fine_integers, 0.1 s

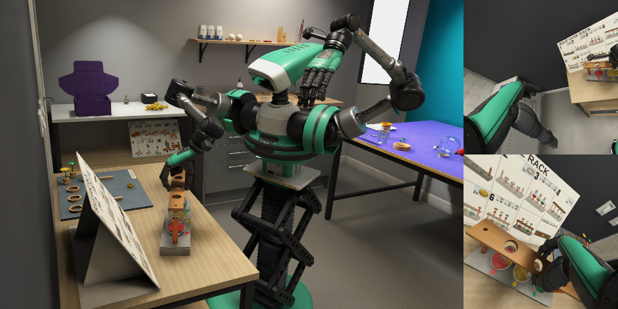R 532 -54 160, 0 0 -100, 71 -71 0, 38, tips 14 21 124, 24 74 125, 7 74 125, -10 42 57, -22 42 51. L 370 304 485, 0 0 -100, -100 0 0, 96, tips 15 12 123, 21 -106 124, 4 -106 125, -13 -107 122, -28 -104 102. Base. Camera 1293 763 656, -74 -59 -32, -63 77 5
53247,-5445,15953,29022,11988,-13,3822,1432,2116,12398,2395,7430,12511,660,7446,12460,-992,4234,5653,-2204,4166,5145,37003,30403,48539,22203,-22212,38,9600,1503,1199,12308,2111,-10566,12423,402,-10620,12530,-1255,-10691,12154,-2816,-10437,10222,0,0,0

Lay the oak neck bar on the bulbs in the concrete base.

53177,-5615,15518,29022,11994,-12,2342,1673,4807,11602,2246,6003,12197,601,6103,12058,-1005,4166,5667,-2138,4081,5219,36996,30366,48547,22203,-22213,35,9600,1502,1199,12308,2111,-10566,12424,402,-10620,12530,-1256,-10691,12154,-2816,-10436,10223,2,-4,-1
